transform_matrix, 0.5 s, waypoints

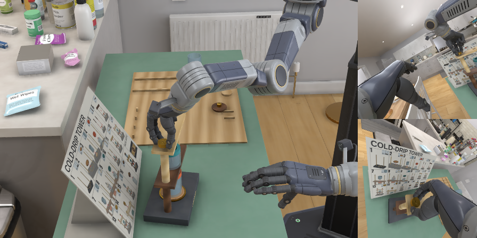R 633 -380 271, 1 4 -100, -28 -96 -4, 25, tips 15 27 124, 24 67 126, 6 66 125, -10 43 56, -22 42 51. L 712 -67 289, 26 -68 -69, -43 56 -71, 96, tips 15 12 123, 21 -106 124, 4 -106 125, -13 -107 122, -28 -104 102. Base. Camera 1501 203 1013, -72 -44 -54, -50 86 -3
right matrix: 0.961 -0.276 0.012 0.633 -0.276 -0.960 0.040 -0.380 0.000 -0.042 -0.999 0.271; gripper: 0.025; thumb: 0.015 0.027 0.124; index: 0.024 0.067 0.126; middle: 0.006 0.066 0.125; ring: -0.010 0.043 0.056; little: -0.022 0.042 0.051
left matrix: -0.865 -0.432 0.256 0.712 -0.480 0.559 -0.676 -0.067 0.149 -0.707 -0.691 0.289; gripper: 0.096; thumb: 0.015 0.012 0.123; index: 0.021 -0.106 0.124; middle: 0.004 -0.106 0.125; ring: -0.013 -0.107 0.122; little: -0.028 -0.104 0.102
base: 0.000 0.000 0.000

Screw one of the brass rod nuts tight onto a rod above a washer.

right matrix: 0.809 0.587 -0.016 0.633 0.588 -0.809 0.034 -0.379 0.007 -0.036 -0.999 0.271; gripper: 0.035; thumb: 0.015 0.023 0.124; index: 0.024 0.072 0.125; middle: 0.007 0.072 0.125; ring: -0.010 0.041 0.061; little: -0.021 0.040 0.056
left matrix: -0.865 -0.432 0.256 0.712 -0.480 0.560 -0.676 -0.066 0.149 -0.707 -0.691 0.289
